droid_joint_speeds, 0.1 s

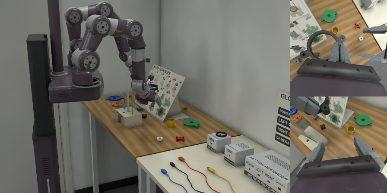R joints -15 24 62 93 139 49 1, 416 19 186, 44 63 -65, 82 -57 0, 94. L joints 1 -7 74 94 127 21 25, 432 132 236, 50 -28 -82, -50 -87 -1, 8. Torso joints 858. Base. Camera -69 -1762 803, 24 92 -30, 97 -25 0

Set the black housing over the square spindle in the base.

[0.01, -0.03, 0.02, 0.03, 0.00, 0.02, -0.02, 0.00, -0.01, -0.05, 0.03, 0.03, 0.03, 0.00, -0.02, 1.00, 0.000, -0.071, -0.010, 0.33]
